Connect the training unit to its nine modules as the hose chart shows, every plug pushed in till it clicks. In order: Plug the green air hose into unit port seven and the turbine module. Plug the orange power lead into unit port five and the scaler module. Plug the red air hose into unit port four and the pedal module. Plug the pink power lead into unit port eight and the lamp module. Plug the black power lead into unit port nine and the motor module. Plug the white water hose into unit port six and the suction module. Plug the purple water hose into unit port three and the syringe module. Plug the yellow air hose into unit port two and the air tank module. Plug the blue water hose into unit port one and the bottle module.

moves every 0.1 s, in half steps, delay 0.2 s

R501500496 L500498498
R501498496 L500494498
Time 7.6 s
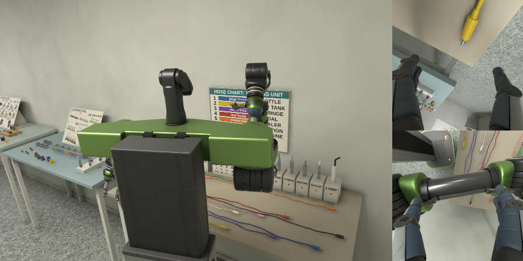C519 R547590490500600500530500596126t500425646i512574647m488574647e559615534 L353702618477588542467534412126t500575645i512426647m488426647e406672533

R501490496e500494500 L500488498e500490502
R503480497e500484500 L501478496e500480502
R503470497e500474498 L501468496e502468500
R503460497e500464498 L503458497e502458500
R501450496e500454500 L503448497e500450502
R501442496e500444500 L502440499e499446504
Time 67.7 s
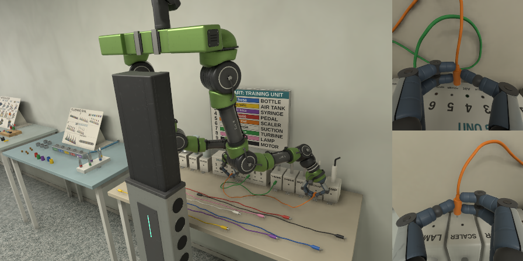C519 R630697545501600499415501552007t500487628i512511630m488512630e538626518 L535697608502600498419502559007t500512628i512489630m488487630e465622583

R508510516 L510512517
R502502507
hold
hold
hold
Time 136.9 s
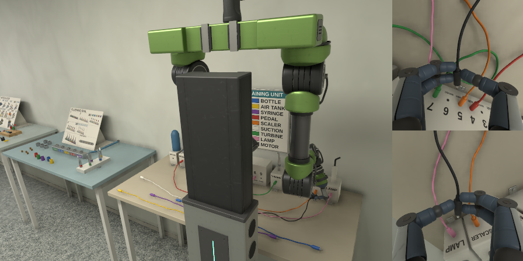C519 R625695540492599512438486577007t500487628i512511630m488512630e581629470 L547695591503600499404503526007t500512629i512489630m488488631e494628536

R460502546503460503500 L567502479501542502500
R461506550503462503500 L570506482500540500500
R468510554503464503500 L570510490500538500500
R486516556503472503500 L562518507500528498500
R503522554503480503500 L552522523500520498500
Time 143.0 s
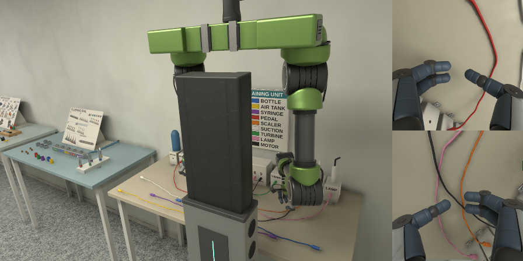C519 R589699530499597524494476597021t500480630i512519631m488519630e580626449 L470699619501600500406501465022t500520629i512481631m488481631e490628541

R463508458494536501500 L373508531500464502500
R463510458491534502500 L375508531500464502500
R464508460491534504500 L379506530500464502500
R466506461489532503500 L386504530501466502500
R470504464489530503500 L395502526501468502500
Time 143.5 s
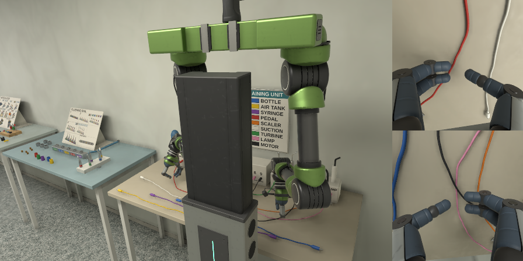C519 R582701522504598519518480596021t500480630i512519631m488519630e582624444 L445701626501600500418500443022t500520629i512481631m488481631e485626554

R473502467491526504500 L406500522501472502500
R480502472493522504500 L426498517500478502500
R484500480495516503500 L448496510500486502500
R493500488 L472496505500492500500
R498500493
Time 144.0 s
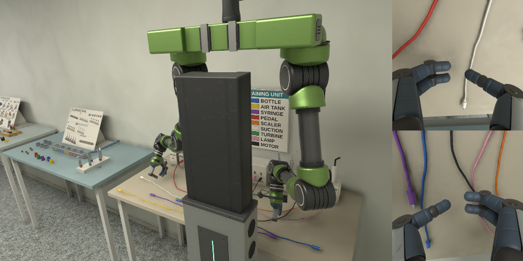C519 R575702515505599511538487592021t500480630i512519631m488519630e584623441 L424702632500600500433500426022t500520629i512481631m488481631e473619570

hold
hold
L499498498
hold
B500504500
B500513500
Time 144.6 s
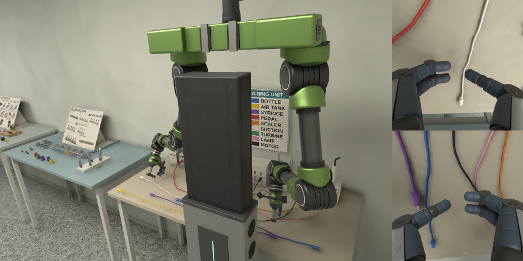C519 R575702514505599510541488591021t500480630i512519631m488519630e584623441 L422702632500600500434500425022t500520629i512481631m488481631e470617573

B500526500
L496504501500500500500 B500538500
B500546500
B500549500
B500547500
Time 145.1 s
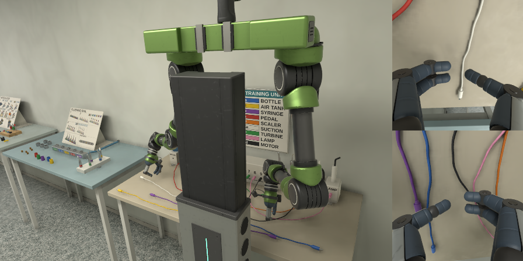C519 R565702521505599511541488591021t500480630i512519631m488519630e572623450 L412701638500600500434500425022t500520629i512481631m488481631e457617582

L503496497 B500541499
B500530499
B500517500
hold
hold
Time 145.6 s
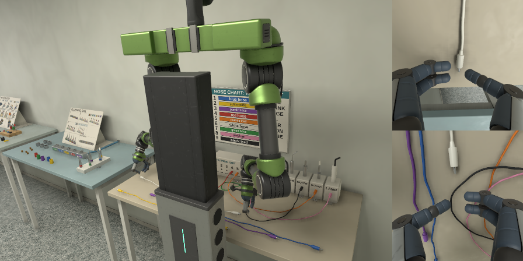C519 R545702534506599510541489591021t500480630i512519631m488519630e555623460 L392703652500600500434500425022t500520629i512481631m488481631e442618591

hold
hold
hold
hold
hold
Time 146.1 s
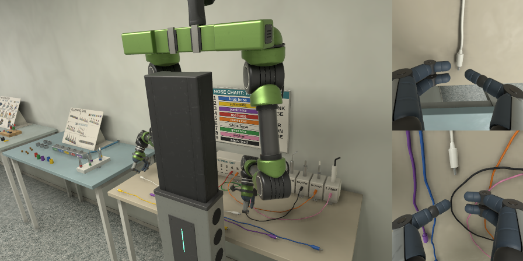C519 R547702533505599511541488591021t500480630i512519631m488519630e556623460 L394701651500600500434500425022t500520629i512481631m488481631e442618592

hold
hold
R491504502498500501500 L509506490
R475508510495500503500 L510516484
R454516522491500504500 L513530481
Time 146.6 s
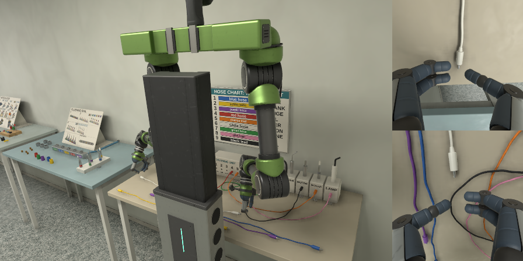C519 R546702533505599510541488591021t500480630i512519631m488519630e556623460 L393702651500600500434500425022t500520629i512481631m488481631e442618592

R442520527490500506500 L515536481
R438524528488500507500 L512536484
R442526527488500507500 L509532490
R460530519 L503522495
R477532509 L500514498
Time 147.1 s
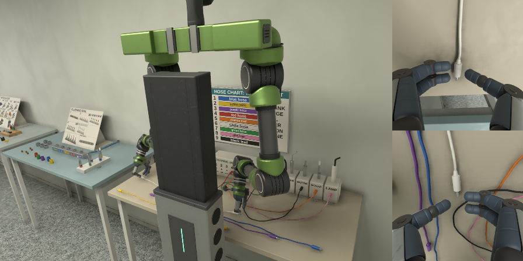C519 R536705538502600504541495591021t500480630i512519631m488519630e558626470 L395708648500600500434500425022t500520629i512481631m488481631e443619590

R492528500 L500506498
R498520500500500502500
R500510498
hold
hold
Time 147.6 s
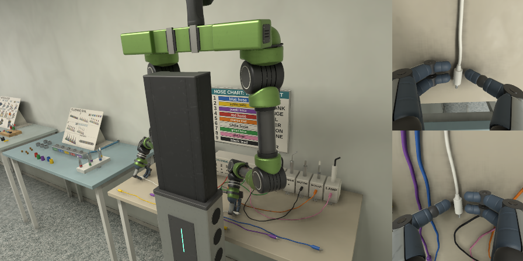C519 R531712541500600500541500591021t500480629i512519631m488519630e557627478 L396712648500600500434500425022t500520629i512481631m488481631e442618592

hold
Rt500504500i500494499m500496500 Lt500495500i500505500m500505500
hold
Rt500504501i500495500m500496501 Lt500495500i500505500m500505500
Rt500504500i500495500m500496500 Lt500495500i500505500m500505500
Rt500504501i500495500m500495500 Lt500495500i500505500m500505500
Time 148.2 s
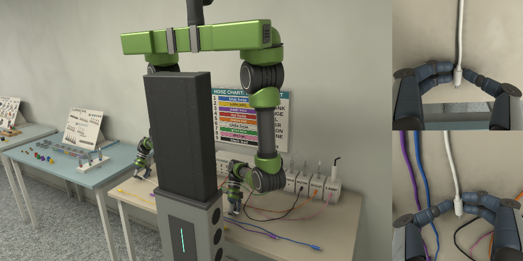C519 R530712541500600500541500591013t500484629i512513630m488515630e557627478 L396712648500600500434500425013t500516629i512485631m488485631e442618592

Rt500502501i500495500m500495500 Lt500501500i500505500m500501500
Rt500501499i500499499m500499499 Lt500499500i500501500m500501499
Rt500505498i500496498m500496498 Lt500496498i500502498m500504498
Rt500507496i500494497m500494497 Lt500493496i500503497m500505497
Rt500508496i500494497 Lt500492496i500505497m500507497
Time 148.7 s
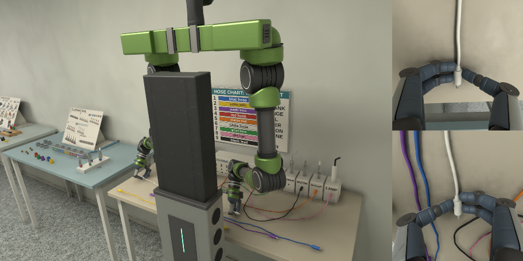C519 R530712541500600500541500591008t500486629i512511631m488513631e557627478 L396712648500600500434500425008t500514630i512489631m488487631e442618592

R501498496m500494497 L500496498
R501494496 L501492496
R499490498 L501486494
R498486500 L503484495
R493480504502500500500 L508478492
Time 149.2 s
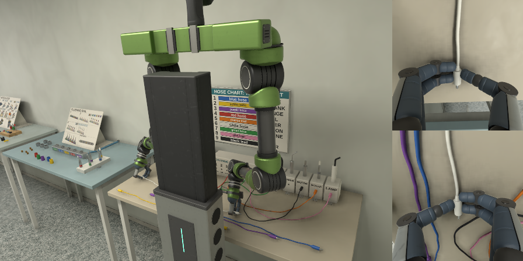C519 R531712541500600500541500591007t500487628i512510631m488513631e557627477 L396711648500600500434500425007t500512629i512489630m488488631e442618591

R487472509504500499500 L515470487
R485464521509496498500 L529464484500504500500
R490458533514490495500 L545458484500510500500
R505462540518482494500 L556462491500518500500
R522472543520476493500 L562470501500524500500
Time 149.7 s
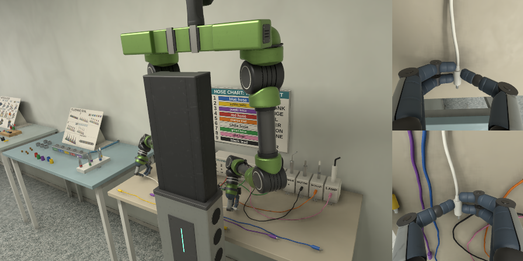C519 R528706544501600503540497592007t500487628i512510631m488513631e557627477 L399706646500600500433500426007t500512629i512489630m488488631e445621586

R534480545522470493500 L564478509500530500500
R542484547524468496500 L567482514500534500500
R545484550521466497500 L568484515500536500500
R547484551519464498500 L570484515500538498500
R545484552516462500500 L573484514500538498500
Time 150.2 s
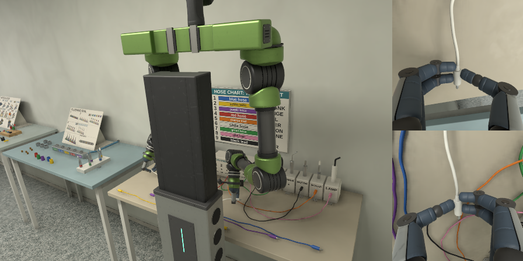C519 R534700554502598520520480596007t500488628i512510631m488513631e557628478 L413700647499600500419499441007t500512629i512489630m488488631e453625578

R543484552515462499500 L575484512500540498500
R540486553512462501500 L576486510500540500500
R536486554508462500500 L577486506500540500500
R531488551506460501500 L578488503500540500500
R524488551502460500500 L578490501500540498500
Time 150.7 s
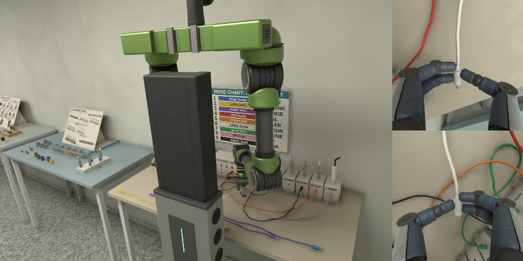C519 R544697568493595530489469595007t500488628i512510631m488513631e554628483 L431696651499600500404499471007t500512629i512489630m488488631e459627571

R521492548500460500500 L577492496500540498500
R517492549498462500500 L578492494500540498500
R511494548496462499500 L577494488502542500500
R505494547494460499500 L578496486502542500500
R499494545493460496500 L577498482500540500500
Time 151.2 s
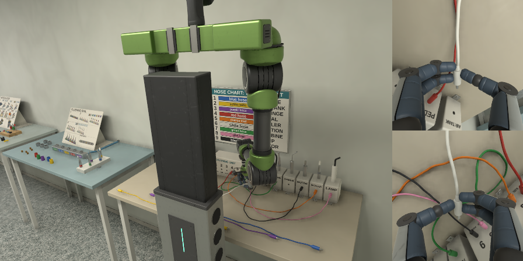C519 R549695579484595527464469588007t500488628i512510631m488513631e553629492 L447695651500600500400500499007t500512629i512489630m488488631e462628566

R495496544493460496500 L577498480500538498500
R490498543491462494500 L576500475500538498500
R486500540490464491500 L574502475500538498500
R484500539488464491500 L573502473500538498500
R484500539490462491500 L573502471500538498500
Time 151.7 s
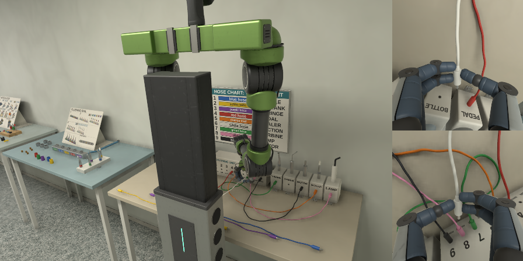C519 R548695590481597514436477573007t500488628i512510631m488513631e552627509 L466695646499600500405499532007t500512629i512489630m488488631e462628557

R486502542495462495500 L575506473500538500500
R489506547498464500500 L577508480500538500500
R496512549501470502500 L574514493498532500500
R510520552501478502500 L564520509499522498500
R518522546 L548522522500512498500
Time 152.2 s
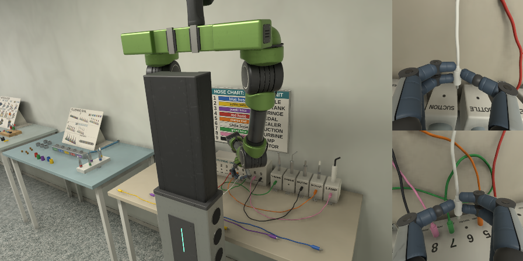C519 R545696599482598505419482555007t500488628i512510631m488513631e550624520 L481696642499600500417499556007t500512629i512489630m488488631e462629553

R520520536502494500500 L533520527
R513514522 L518514519
L508506510
R502500500
hold
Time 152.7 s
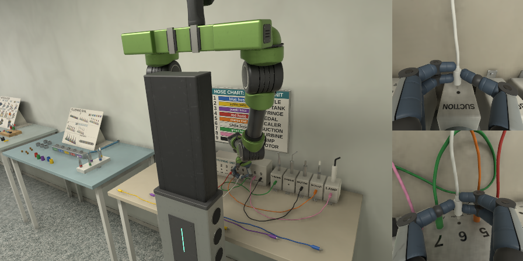C519 R548700608480598504415481548007t500488628i512510631m488513631e550620530 L489701646500600500421500562007t500512629i512489630m488488631e465628559

hold
L500498498
R503500503498504500500t500509495i500492496m500492496 L503498503t500491494i500507496m500508495
R505502512498508500500t500510494i500492495m500491495 L504498509500502500500t500490494i500508496m500509495
R508500516498510500500 L505498514
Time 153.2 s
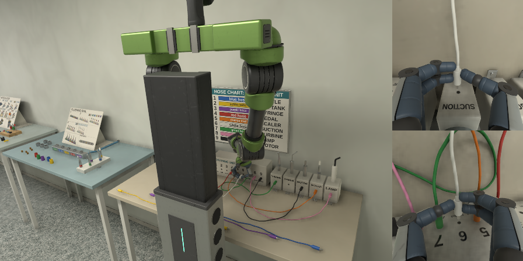C519 R548700608480598504415481549006t500488628i512510631m488513631e550620531 L490701647500600500421500562006t500512629i512489630m488488631e465628560

R509500515 L507498514500502498500t500490494
R508500510500502498500 L508498510
R506500508501500494500 L506496508
R506502508502500492500 L506496508
R508502508504500493500 L508496508
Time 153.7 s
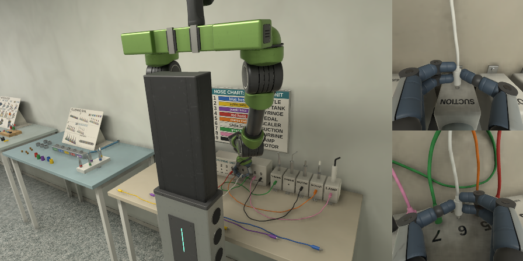C519 R549701611482598504417483553006t500488628i512510630m488513631e550618535 L491701650501600500422500563006t500512628i512490630m488488631e466628562

R508500508 L508498508
hold
hold
hold
R506502508500498498500 L507498506
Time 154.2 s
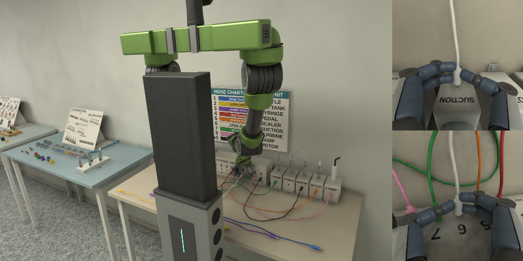C519 R550701611485599505416485552006t500488628i512510630m488513631e550617536 L491701650501600500422500563006t500512628i512490630m488488631e467628564

R506502508 L506498508
R509500513503500495500 L510496511
R514500518504500493500 L513496515
R519500525504500493500 L519496523
R523500532 L523496530
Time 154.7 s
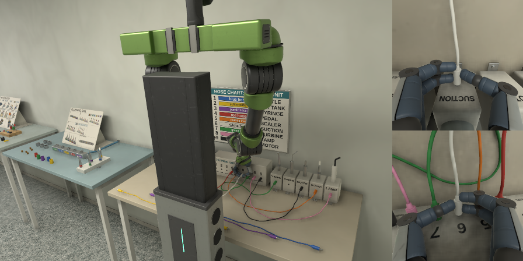C519 R550701612488599506415487552006t500488628i512510630m488512631e550617537 L492701651501600500422500563006t500512628i512490630m488488631e468628565

R523500532 L523496530
R520500528 L519496525
R511500513 L509496513
R505502505500502500500 L503498503
R500502498499502504500 L501498496
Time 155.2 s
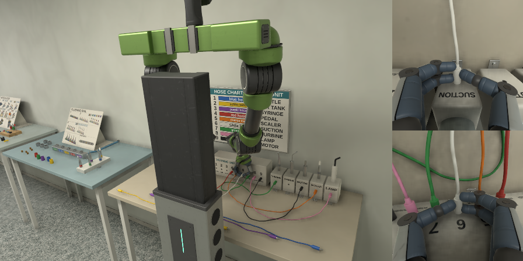C519 R551701614490599507415488551006t500489628i512511631m488512630e550616538 L493701652501600500422500563005t500511628i512489631m488488631e469627567

R498502493496502507500 L498500491
R498500493
L499498494
hold
hold
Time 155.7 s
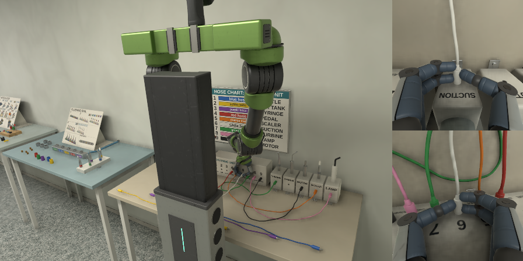C519 R551701613487599506416486552005t500489627i512511631m488512630e550617537 L493701652501600501422500563005t500511628i512489631m488488631e468628565

R501500496i500491495 L501498496
R501498496t500505497i500495496m500495497 L501496496t500495497i500504497m500505497
R497490489t500497500i500502498m500502499 L495488488t500503500i500497499m500498499
R491478477500502502500t500492502i500507500m500506500 L489478479t500508501i500493500m500494500
R496470458500508502500t500491502i500509500m500506500 L479470468500492500500t500509501i500492500m500493500
R507470438500518500500i500506501 L472470462498482500500i500494501
R526480418500530500500t500497501 L467478459498470500500t500502500
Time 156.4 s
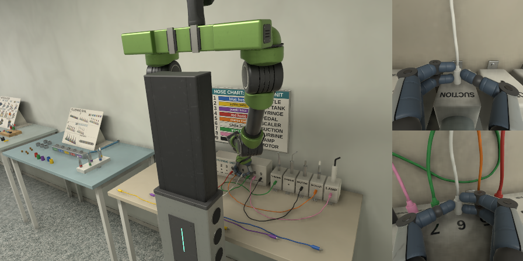C519 R550699612487599506416486552010t500486628i512512630m488514630e550618535 L492699651501600500422500563010t500514628i512487630m488486630e467628563

R542490405500538500500 L465488458499462498500
R550498399503542503500 L462496460499458498500
R552500397507544506500 L462500460499456498500
R550502397508544508500 L462500460499456498500
R550502397509544506500 L461502457499456498500
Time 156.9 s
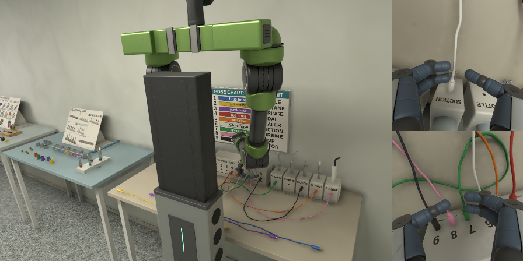C519 R557695593488599511432484571022t500480630i512518630m488519630e553627511 L483695642503600500409502541022t500520629i512481631m488481630e463629556

R550504395507544504500 L461502459499454498500
R550504395506546501500 L459504459499454498500
R551504393504546501500 L459504459499454498500
R553506394500546500500 L459504459499454498500
R551508393498546500500 L461506457499454498500
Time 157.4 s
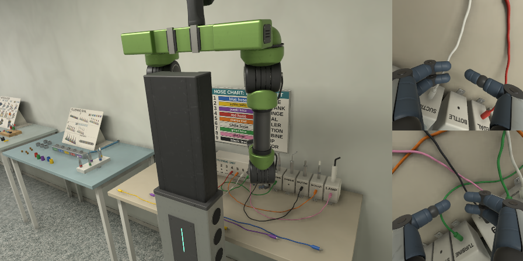C519 R567696572488597520458477588022t500480630i512518630m488519630e553629492 L476696634505600500401505510022t500520629i512481631m488481630e461629551

R552508395497546497500 L461508457501454496500
R550508395495546497500 L461508457501454496500
R550508395494544499500 L459510457500454498500
R550510395492546498500 L459510459500454498500
R550512397490546498500 L459510459500454498500
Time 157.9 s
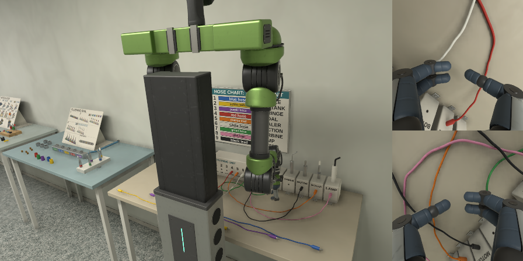C519 R581698547497598522495478597022t500480630i512518630m488519630e544626473 L466698624507600503404508471022t500520629i512481631m488481630e460628544

R550512397490546500500 L461510459501456496500
R552512397490544500500 L461512457500456498500
R551510399489542502500 L462512460502456499500
R549510403489542502500 L462510460502458499500
R545506410492540500500 L465506465502460499500
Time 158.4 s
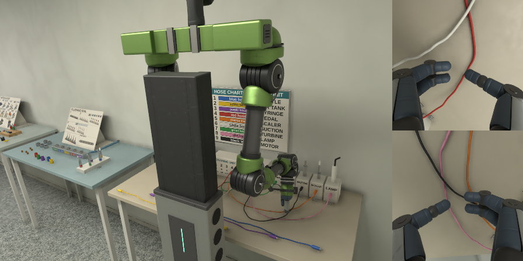C519 R591700526503599516525483595022t500480630i512518630m488519630e535625473 L458700616508600505418510443022t500520629i512481631m488481630e460627539

R540504419496536499500 L469504468500464498500
R532502436496528499500 L475502475500472498500
R524502454498518500500 L484500482500482500500
R513500474498510500500 L490500489500490500500
hold
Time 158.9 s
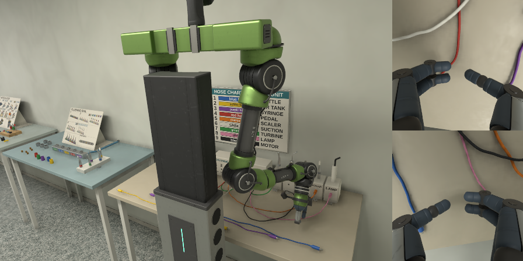C519 R601701506506599511553488584022t500480630i512518630m488519630e530625482 L450702608508599509440512421022t500520629i512481631m488481630e463626533

hold
hold
R500500500
B499501500
L500498498 B493506500
B481515500
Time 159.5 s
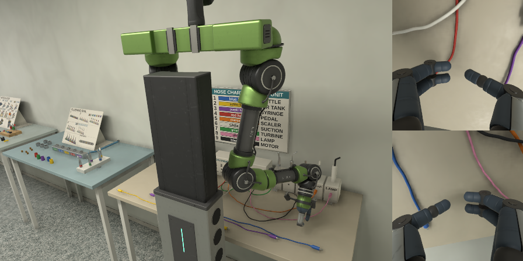C519 R602702504506599510556488582022t500480630i512518630m488519630e530625483 L449702608507599509442512420022t500520629i512481631m488481630e463626532

L495500497 B469524501
B462530501
B459532500
B461531500
B468525501
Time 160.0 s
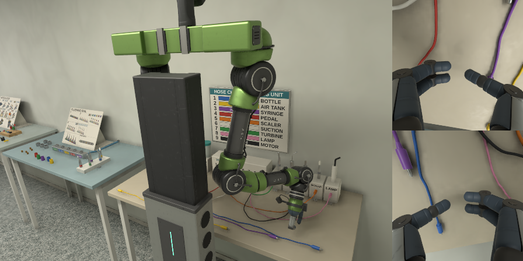C519 R585702498506599510556488582022t500480630i512518630m488519630e509625476 L432702602507599509442512419022t500520629i512481631m488481630e444626525

B480515501
hold
hold
hold
hold
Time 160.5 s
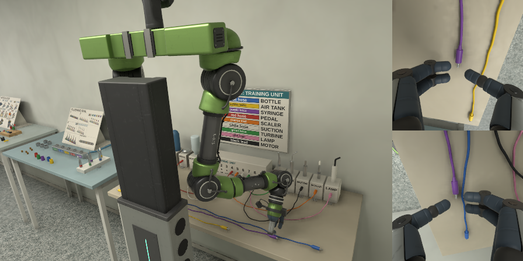C519 R569701493507599510555487582022t500480630i512518630m488519630e499625472 L416702596508599510442512419022t500520629i512481631m488481630e432626522

hold
hold
hold
hold
hold
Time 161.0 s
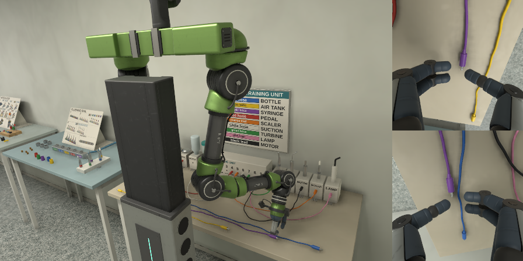C519 R571701494507599510555488582022t500480630i512518630m488519630e499625472 L418702597507599510442512419022t500520629i512481631m488481630e432626522

R496508501498500501500 L509506496497500503500
R483516502495500503500 L511516490492500506500
R470526503490500506500 L514528485487500509500
R464534504488500507500 L514536483485498511500
R470536503490500508500 L512540486487498509500
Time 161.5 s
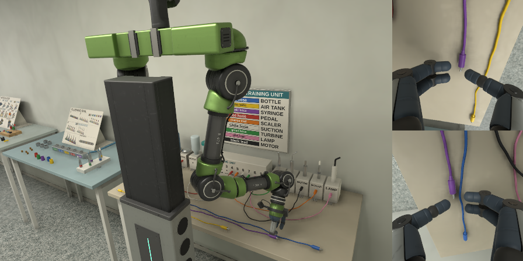C519 R570703494505600508556490583022t500480630i512518630m488519630e499625471 L420703596505600507442508419022t500520629i512481631m488481630e431627523

R479536501492500506500 L508536494
R489528495495500505500 L503528497
R490520489495500503500 L502520499
R493514488
R494510492
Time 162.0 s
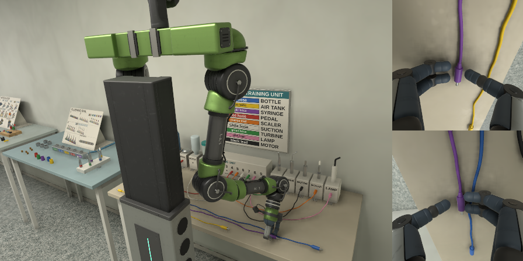C519 R564711494501600501556499583022t500480630i512518630m488519630e502626471 L421711594500600500442500418022t500520629i512481631m488481630e430627527

R497506495 L498500500t500500501
hold
Rt500499501
Lt500501501
hold
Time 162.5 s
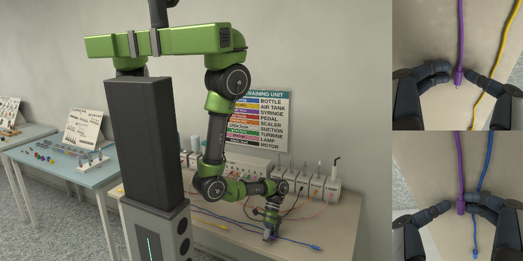C519 R563712493500600500556500583020t500481629i512518630m488519630e502626471 L421712594500600500442500418021t500519629i512481631m488481630e430627527

Rt500503501i500496500m500496500 Lt500497501i500504500m500504500
Rt500504501i500495500m500495500 Lt500496500i500505500m500505500
R500504500i500495500 Lt500495500i500505500m500505500
Rt500504501i500495500m500495500 Lt500495500i500505500m500505500
Rt500504501i500495500m500495500 Lt500496500i500505500m500505500
Rt500504501i500495500 Lt500501501i500505500m500499500
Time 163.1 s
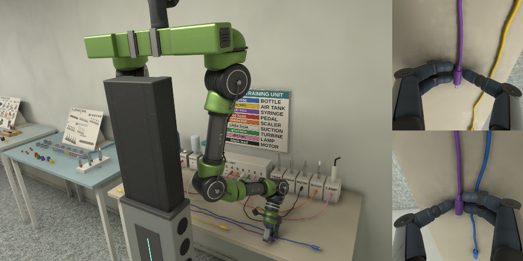C519 R563712493500600500556500583013t500485629i512514631m488516630e501626471 L421712594500600500442500418013t500516629i512485631m488485630e430627527

Rt500500501i500499499m500499500 Lt500500501i500500499m500501499
Rt500503498i500497498m500497499 Lt500497499i500502499m500503499
Rt500506497i500495497m500495498 Lt500494497i500504498m500506498
Rt500507496i500493497m500494497 Lt500493496i500505497m500506497
Li500505497m500506497
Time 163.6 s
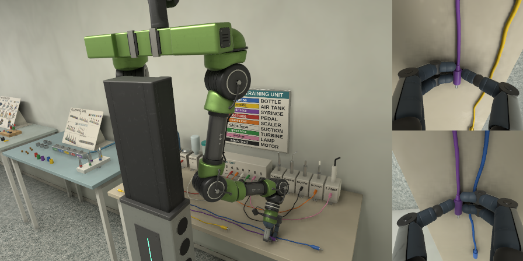C519 R563712493500600500556500583008t500487629i512512631m488514630e501626471 L421712594500600500442500418008t500513629i512489631m488487631e430627527

R500500500 L500496498
R501496502m500495498 L500492498
R503492503 L502488499
R505488505502500500500 L503486497
R503480511505500497500 L508482494502500499500
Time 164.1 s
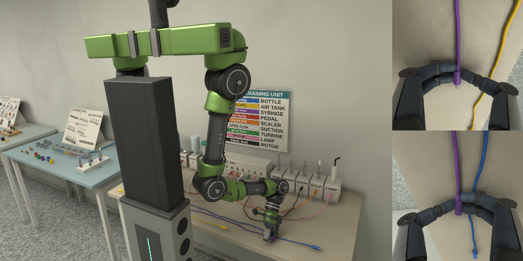C519 R563712493500600500556500583007t500488628i512511631m488513630e502626471 L421711594500600500442500418007t500513629i512489630m488488630e430627527

R503474519510500494500 L515476489505500497500
R506466532513498491500 L528466488510504494500
R518460546515492489500 L539462491513508491500
R533464558515484491500 L554464505513516489500
R550472564512476495500 L567472523511524490500
